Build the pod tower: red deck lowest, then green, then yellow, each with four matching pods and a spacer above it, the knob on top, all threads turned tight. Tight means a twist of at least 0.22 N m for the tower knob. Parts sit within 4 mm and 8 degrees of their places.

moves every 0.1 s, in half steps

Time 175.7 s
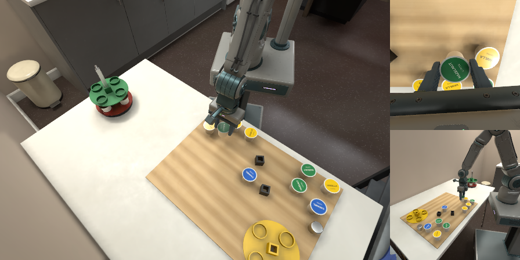C557 R521663359500600499419500559049e546532398

R417448526
R397470530
R393480531
R394490535
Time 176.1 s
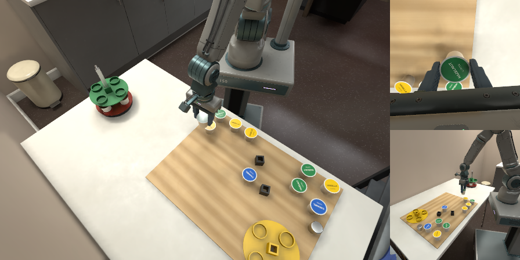C557 R500657365500600499420500559049e539529405

R393494534
R394494533
R394492533
R394494533
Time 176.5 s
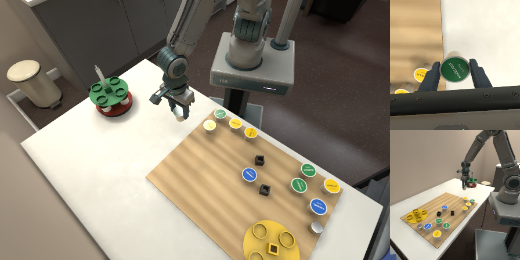C557 R479655372500600500420500559049e529531405

R394494533
R394494533
R393492534
R393494534
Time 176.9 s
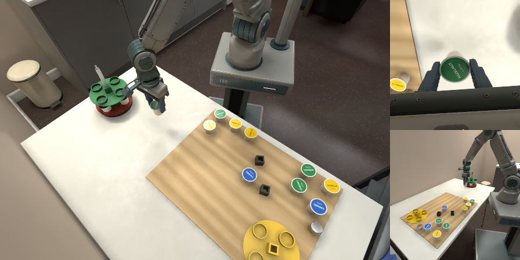C557 R457654379500600499420500559049e517535405

R394494533e445530494
R394494533
R394494533
R393494534
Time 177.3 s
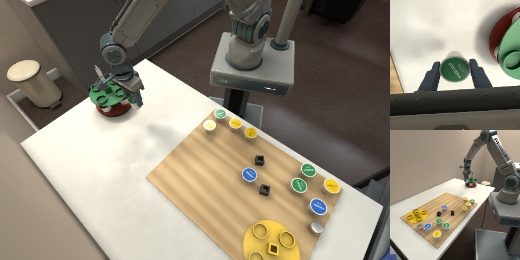C557 R436653386500600500420500559049e505541404

R394494533
R394494533
R394494533
R395494534
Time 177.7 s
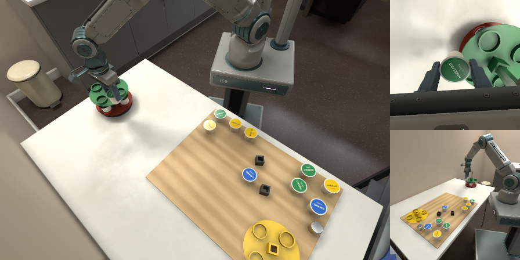C557 R414651392500600500419500559049e492550406

R400494531
R421494525
R445496517
R473498508
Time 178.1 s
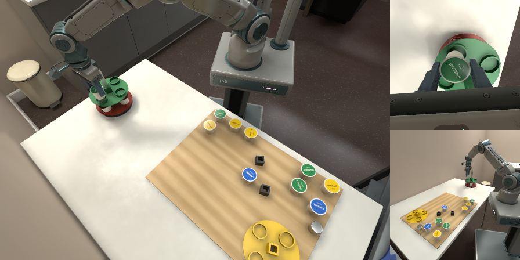C557 R399650397500600500420500559049e481560409

hold
R499500498
hold
R500502500
R500514500
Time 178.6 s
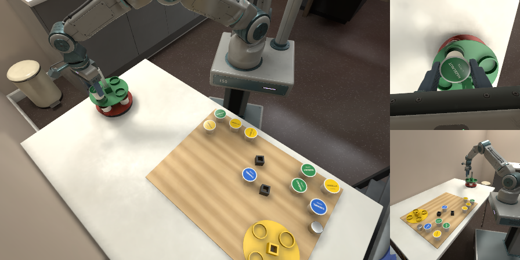C557 R399651397500600499419500559049e480561410

R502528499
R502534499
R500530500
R501518502
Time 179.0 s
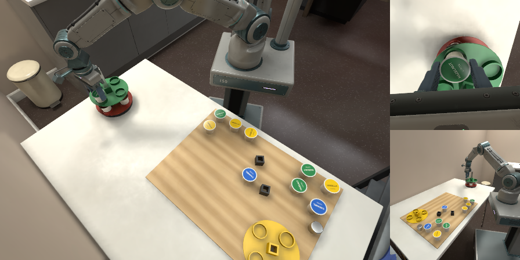C557 R399656397500600500419500559049e479563409

R501508502
hold
hold
R500500500502500499511
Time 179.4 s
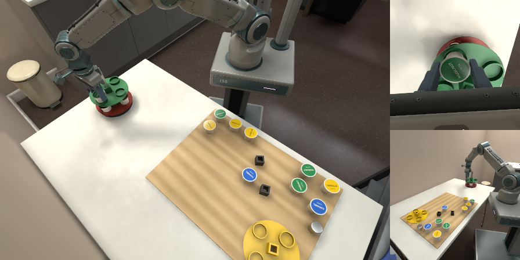C557 R399657397500600500419500559049e479564409

hold
hold
hold
R500496500
R500478500
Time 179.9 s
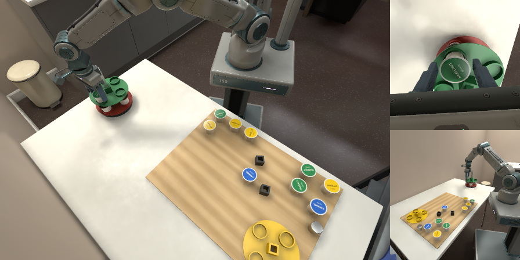C557 R399657397500600500419500559060e479564409

R503456498
R520436490498500501500
R541432479497500502500
R571452464497500502500
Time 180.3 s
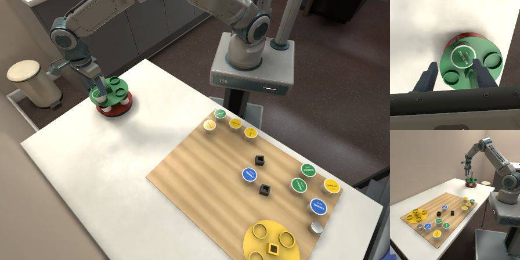C557 R404645394499600499420500559060e484557409

R593480454495502504500e575436483
R606502447494500502500
R607508446495500504500
R606512447495500504500
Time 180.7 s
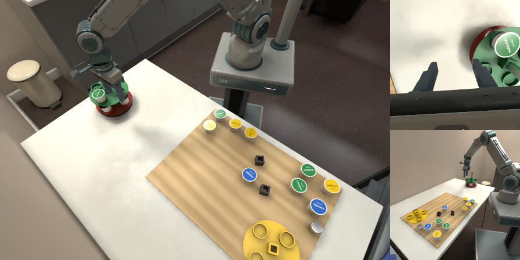C557 R425645384496600495420500560060e499544407

R606514447495500504500
R606514447494500502500
R606514447494500502500
R606514447495500504500
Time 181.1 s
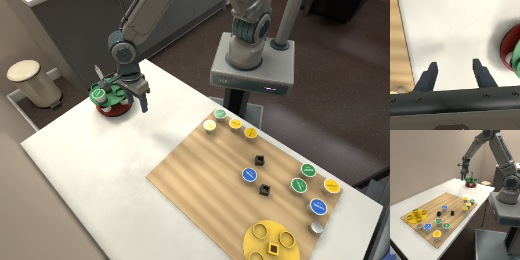C557 R447648373494599491420500560060e512537406

R606514447495500504500
R606514447495500504500
R606516447494500502500
R606516447494500502500
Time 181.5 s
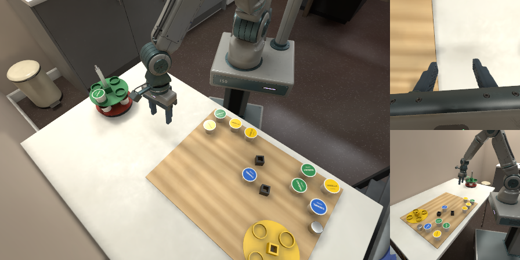C557 R468651362491599488420500560060e524533405

R604514449495502504500
R606514447495500504500
R606514447495500504500
R604514449495500504500
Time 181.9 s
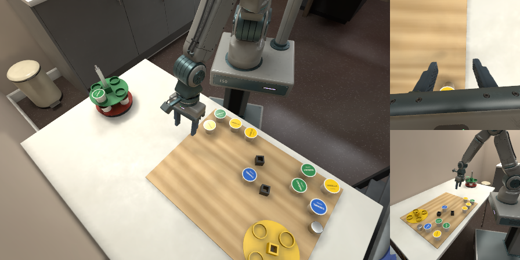C557 R489654352488598485420500560060e535531403

R604514449495500504500
R605514446494500502500
R606514447494500502500
R606514447495500504500
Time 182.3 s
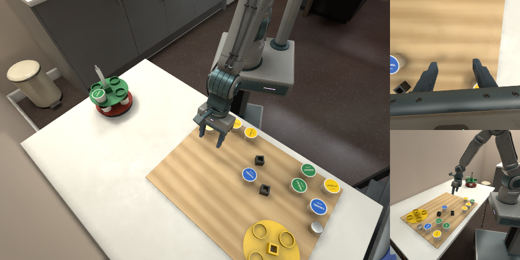C557 R511657341486597481420500561060e546532399

R606514447495500504500e578514474
R606514447495500504500
R605514446494500505500
R606514447494500505500
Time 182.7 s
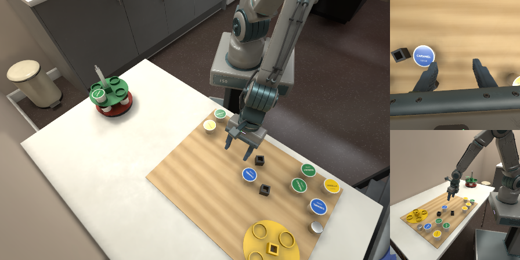C557 R532660330483596478421500561060e563535394

R606514447494500502500
R604516449494500502500
R604516449495500504500
R606514447495500504500
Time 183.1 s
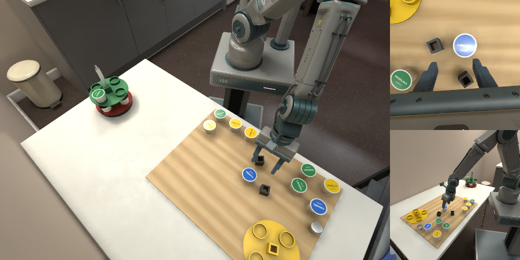C557 R553663319480595475421500561060e579542391

R606512447495500504500
R603514447494500505500
R600514449494500505500
R583512460
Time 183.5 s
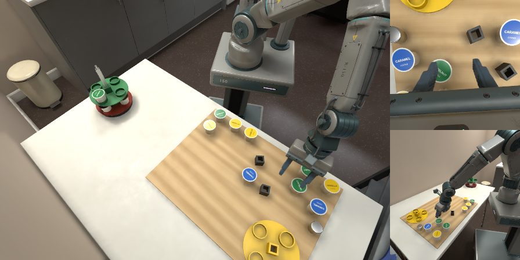C557 R574666309477593471421500561060e596551390

R557506472496500501500
R528504487
hold
hold
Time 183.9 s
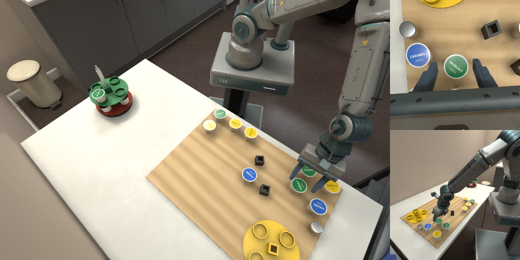C557 R579667306477593470421500561060e601555390

hold
hold
R500510500
R499524498
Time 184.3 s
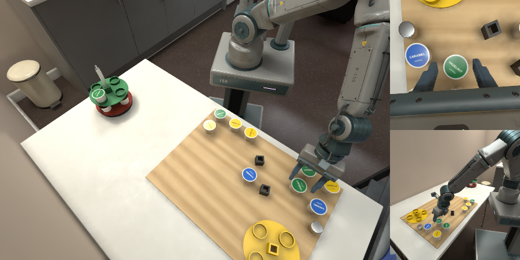C557 R579668306477593470421500561060e601556390

R499534498
R500538500500500500497
R500534500
R500528500
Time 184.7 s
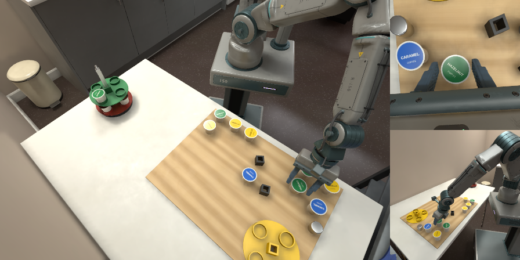C557 R579675306477593470421500561057e602560387

R500518500500500500497
hold
R500500500500500500497
hold
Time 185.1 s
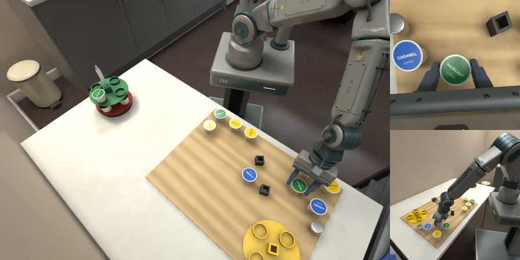C557 R579677306477593470421500561051e602561386

R498498501500500500497
hold
R498496501500500500497
R497482502
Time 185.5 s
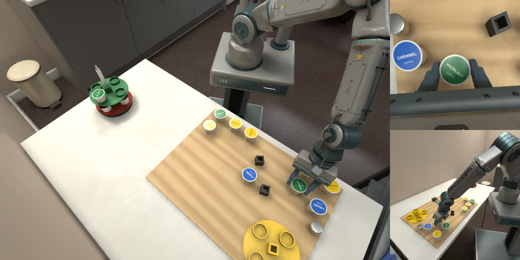C557 R579676306477593470421500561049e602561386

R488462507
R464446522500502500500
R439442539500504500500
R420448550500506500500
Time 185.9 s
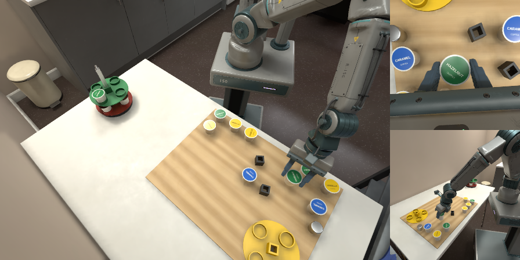C557 R570666311477593470422500562049e598552391

R409462556500506500500
R406476558500506500500
R403482561501506502500
R403486561501508502500
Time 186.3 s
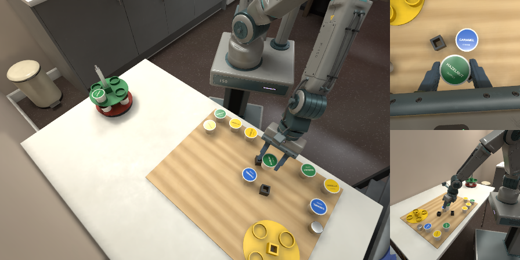C557 R551661324475593471425500566049e587542396

R403488561500508500500
R405488560502508499500
R403486561502506499500
R405488560500506500500
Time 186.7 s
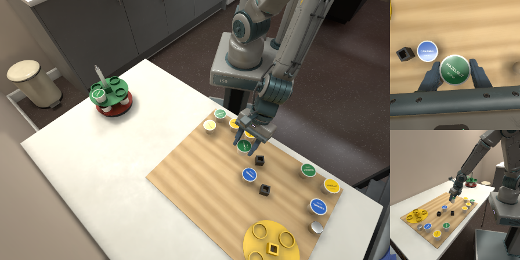C557 R532658336475593473428501569049e574535399

R404488563500506500500
R403488561501508502500
R403488561501508502500
R405488560501508502500
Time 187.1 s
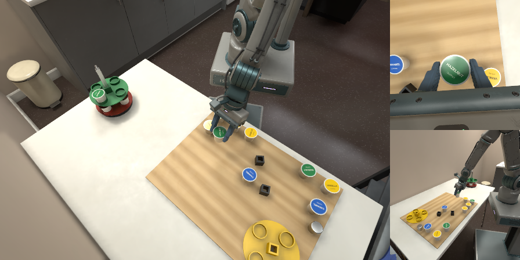C557 R513656349473593474432500573049e560530403

R403488561500506500500
R403488561500506500500
R403488561500506500500
R405486560500508500500
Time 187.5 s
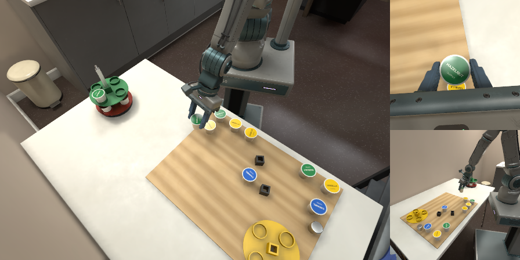C557 R494653361472593475435500576049e546526410

R403488561500508500500
R403488561501508502500
R403488561501508502500
R403488561500506500500
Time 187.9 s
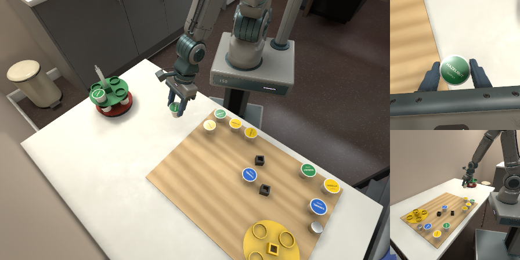C557 R475651373470593477438500579049e534525417

R403488564500506500500
R401488565498508501500
R404490562500508500500
R403492564500506500500
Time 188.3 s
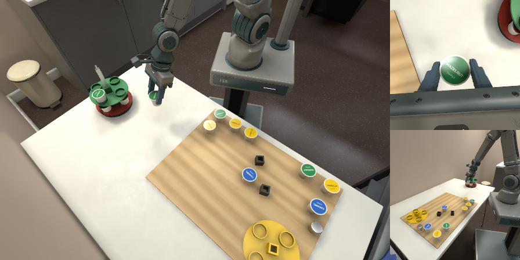C557 R458649384469593478442500581049e523526425

R404494565500504500500
R407496566501504502500
R408498567501504502500
R408500567500504500500
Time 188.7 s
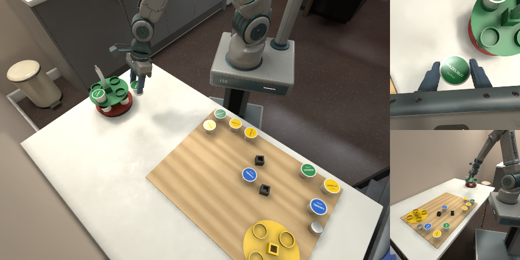C557 R439648398469593479444499583049e512529431

R409502569
R410504570
R412506569e447528525
R412508569
